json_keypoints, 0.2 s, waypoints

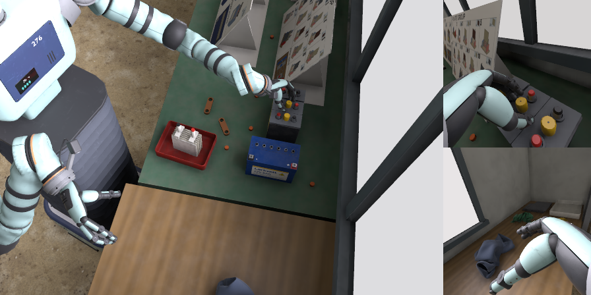R 488 -221 347, 69 40 -61, 52 -86 2, 81, tips 13 -10 103, 18 89 104, 3 90 105. L 646 383 129, 54 -4 -84, -9 -100 -1, 34, tips 13 -16 104, 20 -63 105, 5 -62 104. Base. Camera 811 -365 1153, -23 43 -87, 87 49 2
{"right": {"points": [405.5, -268.7, 420.1, 461.9, -177.5, 346.4, 513.9, -263.6, 348.2], "thumb": [12.6, -10.3, 103.3], "index": [17.8, 89.0, 104.3], "middle": [3.4, 89.6, 105.3]}, "left": {"points": [581.3, 388.1, 229.3, 643.8, 355.9, 128.4, 648.8, 409.5, 128.8], "thumb": [13.1, -15.7, 104.3], "index": [19.9, -62.8, 105.2], "middle": [5.3, -61.7, 104.5]}, "base": [0.0, 0.0, 0.000]}

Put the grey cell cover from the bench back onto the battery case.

{"right": {"points": [405.9, -267.2, 420.2, 462.3, -176.1, 346.4, 514.2, -262.3, 348.4]}, "left": {"points": [581.5, 391.6, 228.3, 643.6, 355.9, 127.6, 649.2, 415.3, 127.6], "thumb": [13.2, -14.9, 104.3], "index": [19.9, -62.8, 105.1], "middle": [4.4, -71.4, 104.4]}}
